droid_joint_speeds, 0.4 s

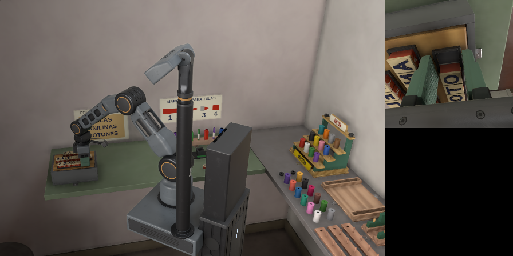R joints 1 36 94 0 50 138, 554 -4 96, 0 1 -100, -66 76 1, 33. Torso joints 526. Base. Camera -564 1139 1095, 39 -79 -47, -89 -45 3

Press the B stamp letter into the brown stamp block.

[0.01, -0.07, -0.01, 0.00, 0.08, -0.01, 0.65, 0.000, 0.000, 0.000, 0.000]
